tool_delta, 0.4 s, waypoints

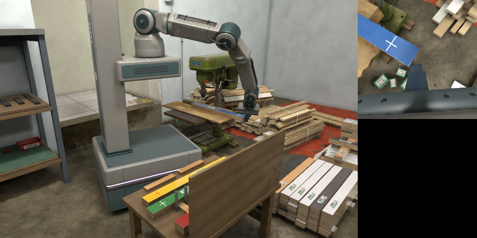R 389 511 1444, 7 84 54, 98 4 -20, 0. Base. Camera 831, 0 33 94, 100 1 0

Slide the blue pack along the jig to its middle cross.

R547423534500500499501 B500500501
